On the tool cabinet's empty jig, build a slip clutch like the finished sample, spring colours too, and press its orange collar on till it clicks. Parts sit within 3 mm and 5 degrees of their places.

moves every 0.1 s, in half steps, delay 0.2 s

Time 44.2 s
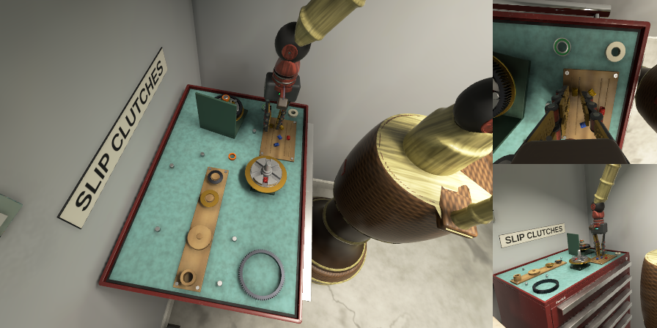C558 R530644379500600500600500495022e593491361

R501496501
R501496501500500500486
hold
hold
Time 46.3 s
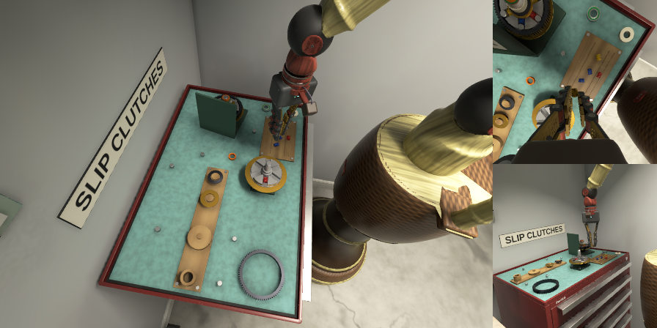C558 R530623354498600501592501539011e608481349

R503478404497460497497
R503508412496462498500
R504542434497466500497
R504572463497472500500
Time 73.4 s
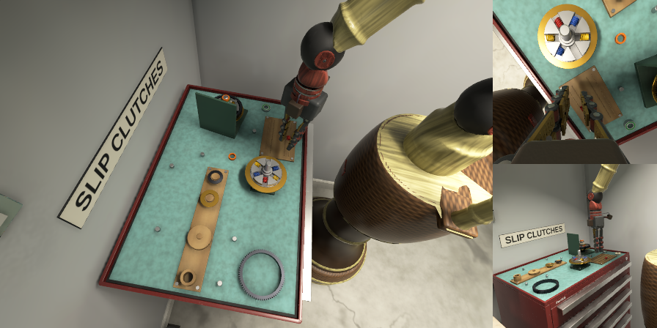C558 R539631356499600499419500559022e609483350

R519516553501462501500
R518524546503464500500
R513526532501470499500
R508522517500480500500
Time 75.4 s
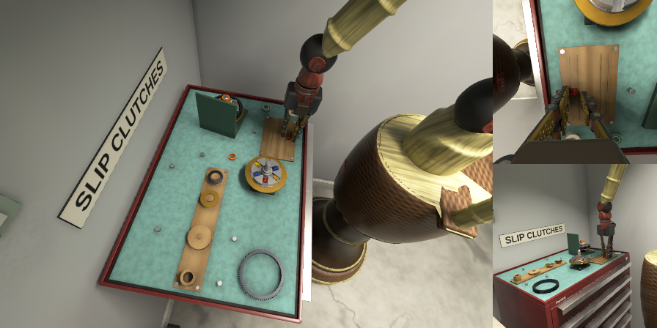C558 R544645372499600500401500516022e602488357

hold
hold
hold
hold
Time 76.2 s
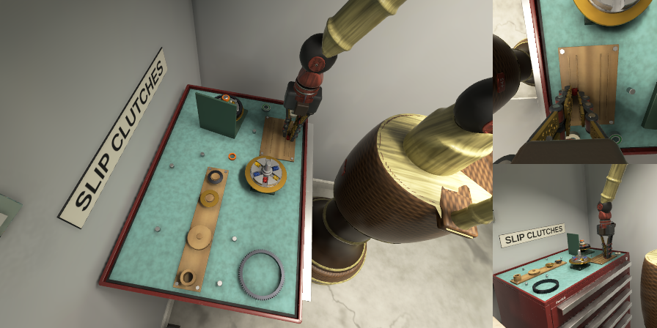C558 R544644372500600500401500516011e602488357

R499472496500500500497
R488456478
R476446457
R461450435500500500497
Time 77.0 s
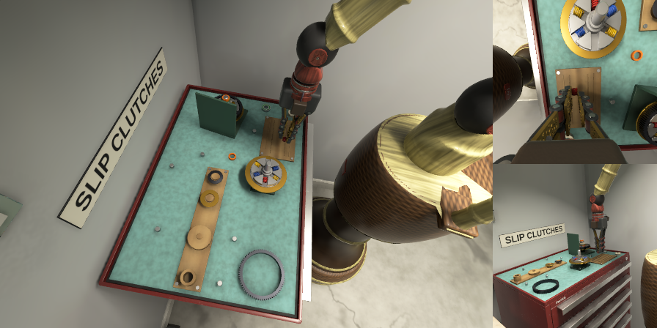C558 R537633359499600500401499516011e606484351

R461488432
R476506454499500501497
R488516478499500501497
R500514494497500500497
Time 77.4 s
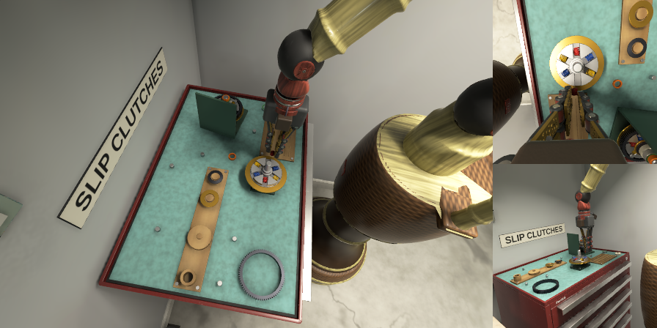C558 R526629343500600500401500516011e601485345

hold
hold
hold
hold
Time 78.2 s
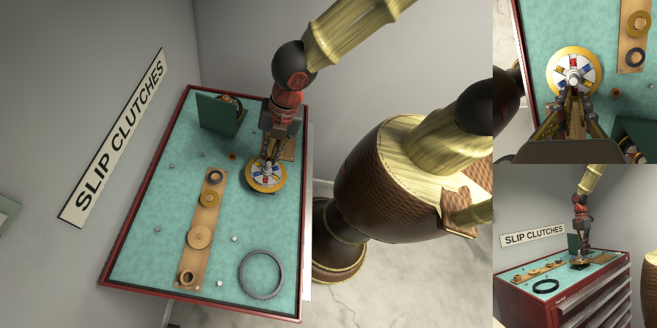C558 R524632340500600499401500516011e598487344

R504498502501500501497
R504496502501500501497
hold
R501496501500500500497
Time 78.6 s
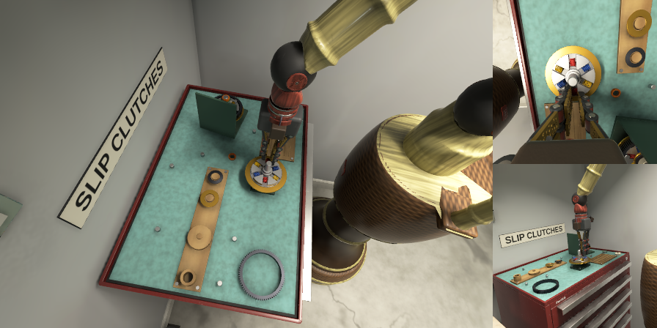C558 R524632340499600499401500516011e598487344

R501496501499500499497
hold
R503496503500500500497
hold
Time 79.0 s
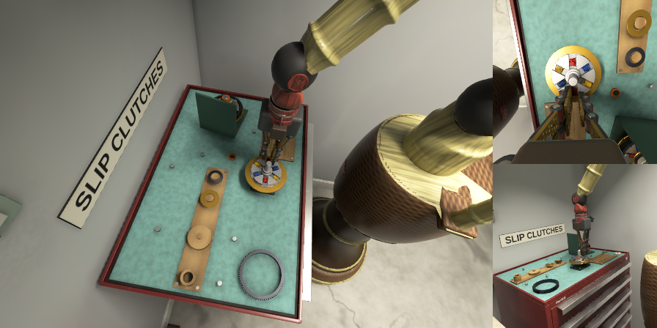C558 R524632340500600499401500516011e598487344

R503496500500500500497
R503498500500500500497
R503500500499500501497
R503504500
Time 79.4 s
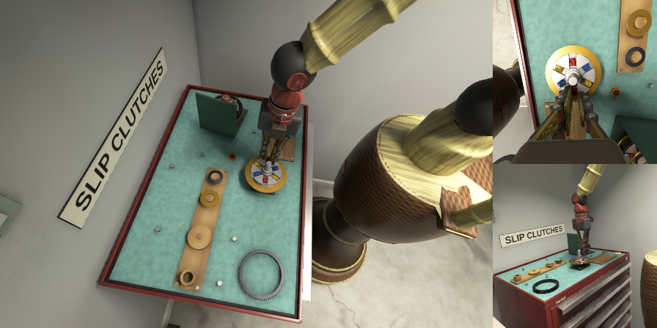C558 R524632340500600499401500516011e598487344

R504506502500500500497
R504504502500500500497
R501500501500500500507
hold
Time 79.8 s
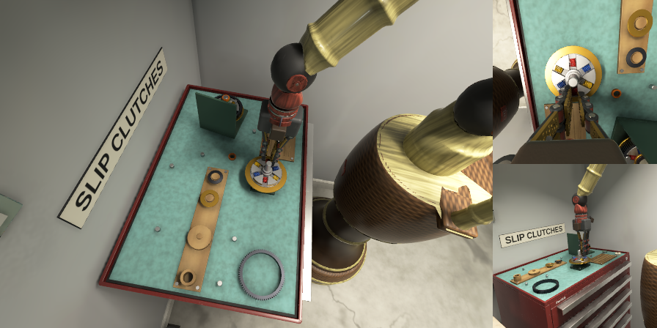C558 R524633340500600499401500516011e597487344

hold
hold
hold
hold
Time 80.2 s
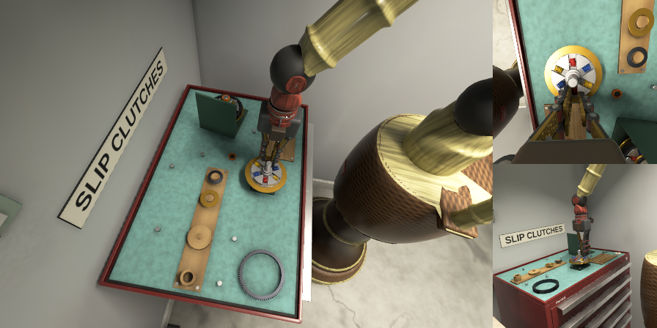C558 R524633340500600499401500516016e597488344

hold
hold
R503486503501500501504
R501476510
R495470532
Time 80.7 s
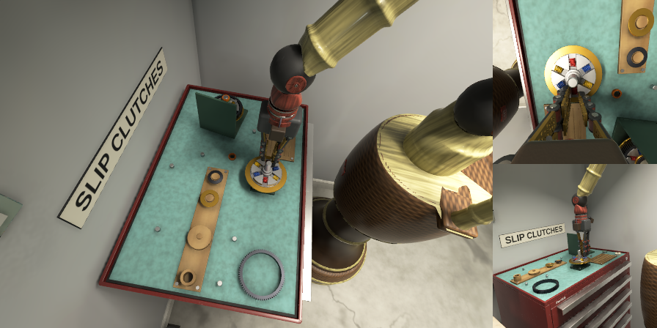C558 R524633340500600499401500516018e597488344

R491476558
R483492581
R480508593
R477518598500498500500
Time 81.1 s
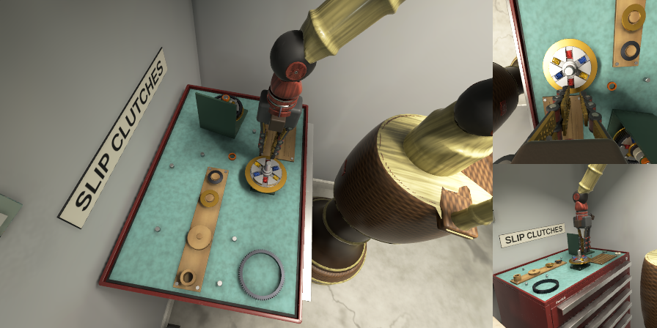C558 R523629346499600499401499516021e599486346

R478520597
R483526587
R486532576
R493532548
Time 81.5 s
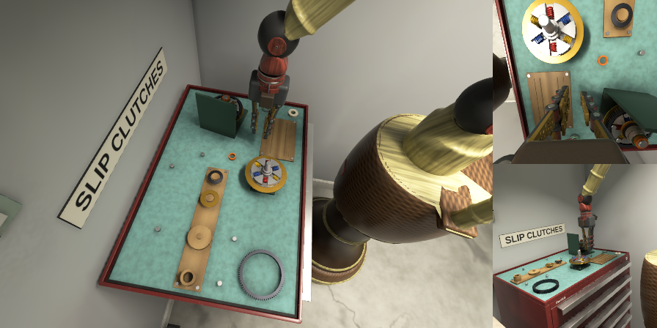C558 R518632365500600498401500515022e593489354

R498526524
R503514506
hold
hold
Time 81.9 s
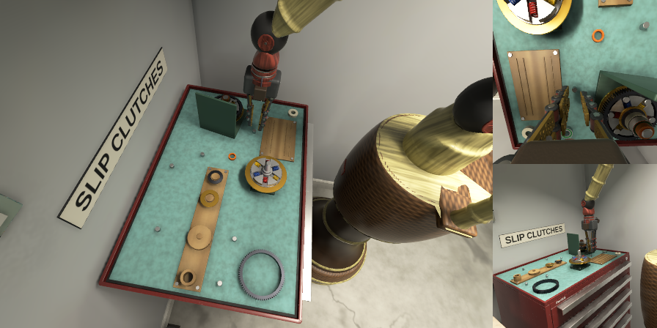C558 R516639376499600499401500515022e588493360

hold
R501502501
R501508501
R503518500
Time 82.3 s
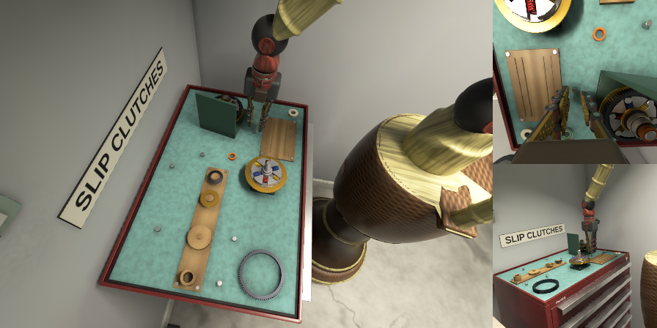C558 R516640376499600499401499515022e588494360

R503522500
R501520501
R501512501
hold
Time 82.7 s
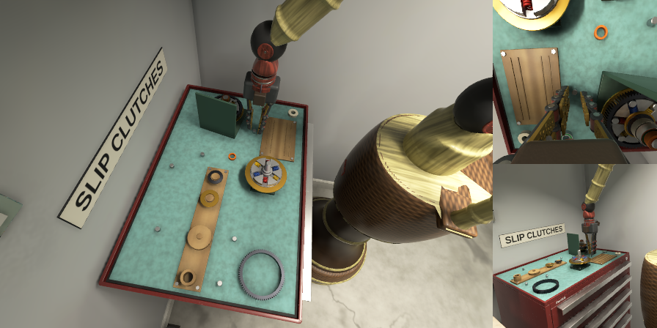C558 R516643376499600499401499515022e585496360

R504500502
R504498502500500500486
hold
hold
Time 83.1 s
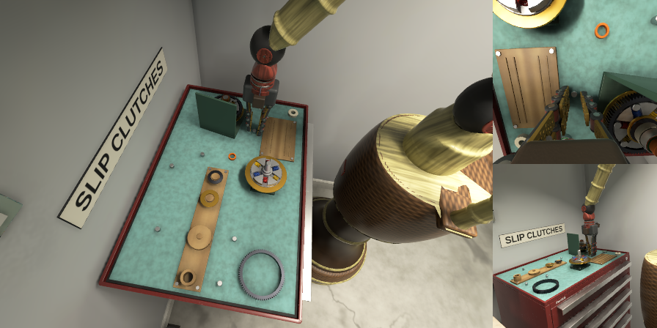C558 R516645376499600499401499515022e584497360

hold
hold
hold
R503494500
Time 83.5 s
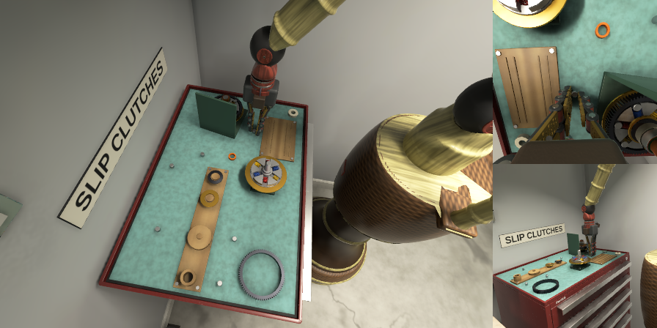C558 R516645376499600499401500515011e584497360

R503482497500500500496
R504470493
R512456469
R523448443
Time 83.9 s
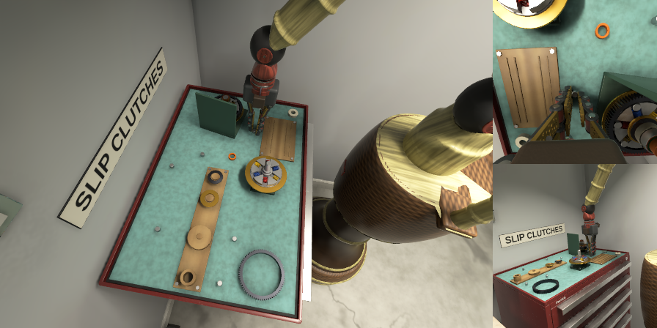C558 R516645376499600500401500515011e585496360

R530452418
R532464405
R532474405
R529480413497502500500
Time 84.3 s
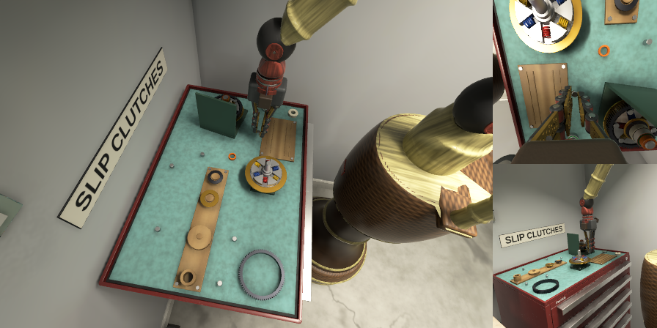C558 R519636365499600500401499515011e592490354

R523490437
R517500462
R508504485
hold
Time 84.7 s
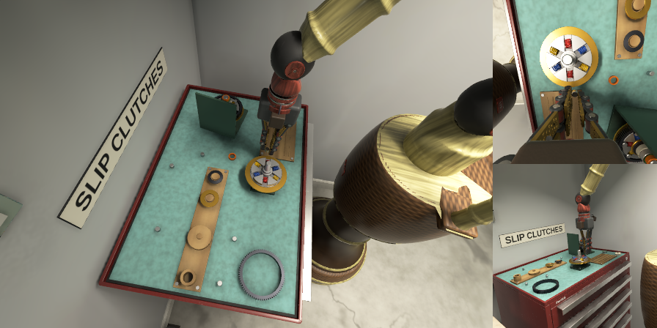C558 R524632347499600500401499516011e599487347

hold
R504496502
hold
hold
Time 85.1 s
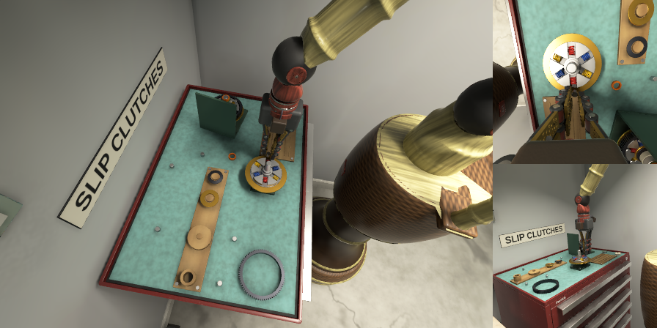C558 R525633345499600499401499516011e598487346

R503496500
R504496502
R504496502
R504496502
hold
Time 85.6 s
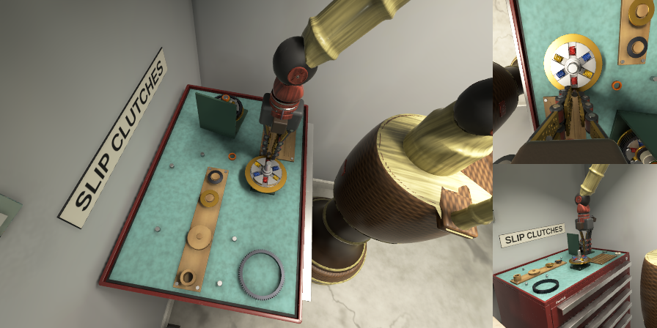C558 R525633345499600499401499516011e599487346

hold
R502498496
R500500489
R499500484
R501498483
hold
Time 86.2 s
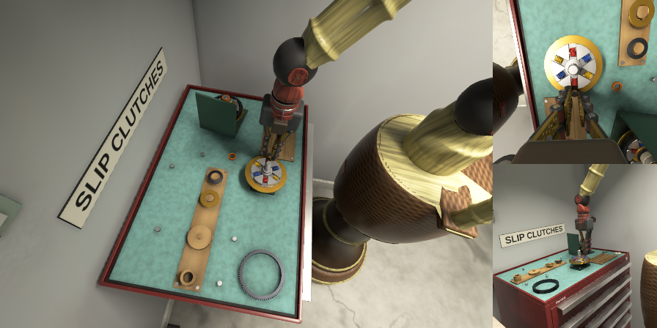C558 R525633344499600499401499516011e598487346

R503496497500500500510
R503498500500500500507
hold
hold
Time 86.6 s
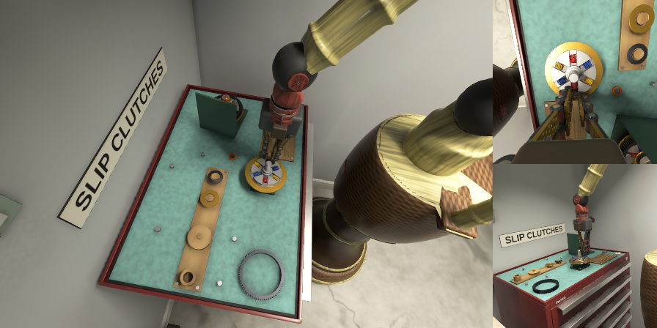C558 R525633342499600499401499516011e598487345

hold
hold
R503494503
R503482503
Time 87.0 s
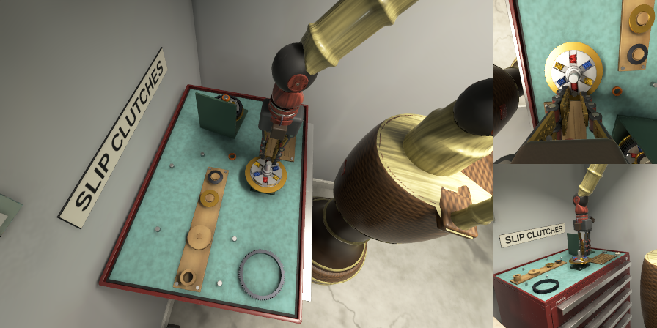C558 R525633341499600500401499516018e598487345

R503464500
R503434497
R500410492500500500504
R491410470
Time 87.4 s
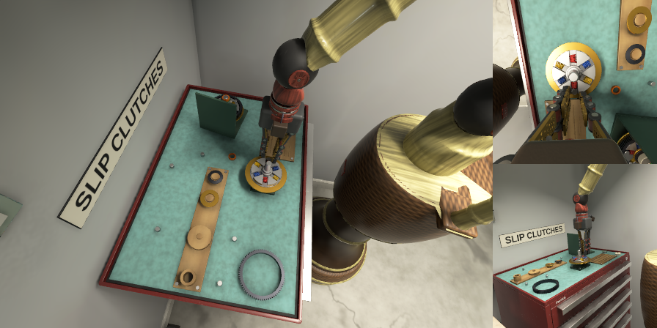C558 R525630341499600499401499516018e600486345

R479430443
R469470417
R464504402
R464530400
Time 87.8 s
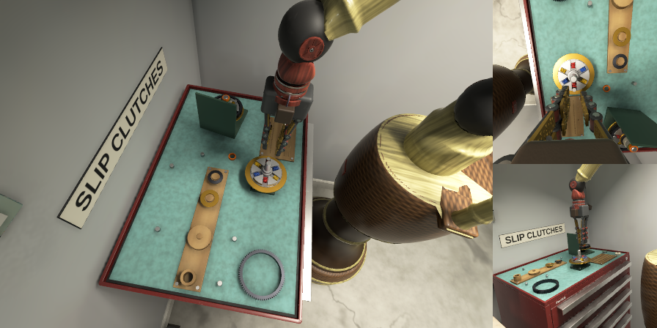C558 R523614335499600500401499516022e607482343

R465540401
R468544404
R469546406
R468548404497498503500
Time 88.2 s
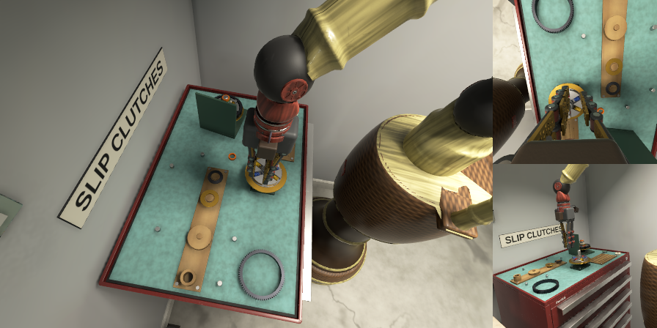C558 R514618315500600500401500516022e597486335

R467550405
R469552411
R474554423
R485548451
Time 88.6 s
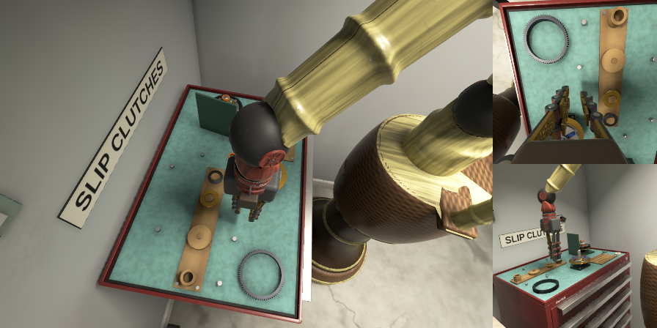C558 R507628295500600500401500515022e586494325

R494536479
R499518496
hold
R504498502
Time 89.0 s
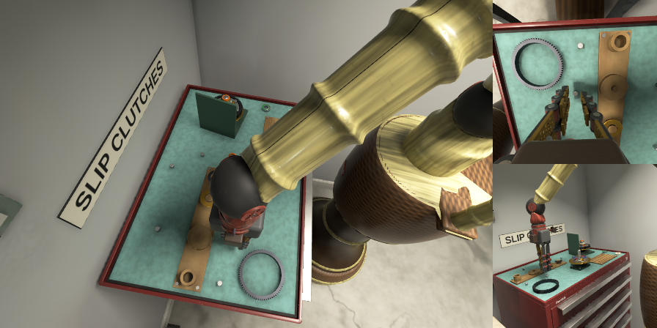C558 R503638284500600500401500515022e579502318

hold
hold
hold
R501498501
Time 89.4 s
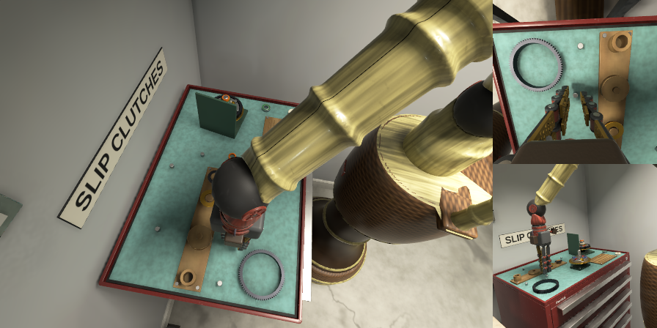C558 R503639284499600499401499515022e578502317

hold
hold
R501496501
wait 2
R503502503
R503508503
R503516503
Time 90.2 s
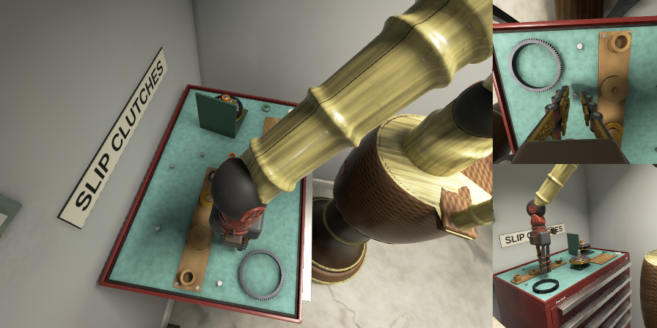C558 R502640284499600499401499515022e578503317

R503520500
R503520500
R503512500
R501504501500500500500
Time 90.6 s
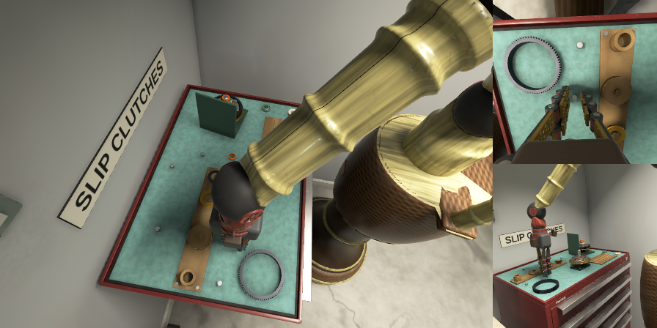C558 R502643284499600499401499515022e577505317

hold
hold
R504496502500500500486
hold
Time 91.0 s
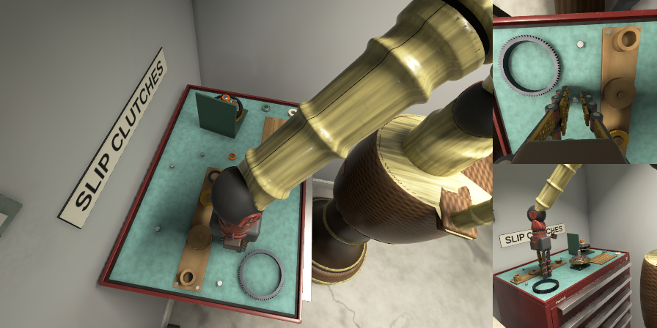C558 R502646284500600499401500515022e575506316

hold
R501496501
hold
hold
hold
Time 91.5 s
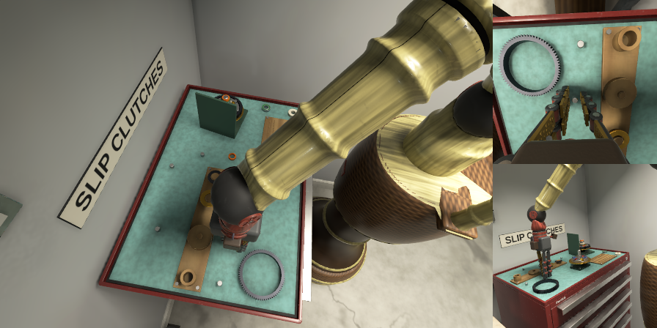C558 R502646284500600499401500515019e575506316

hold
R504492502500500500496
R504480504500500500504
R508466512
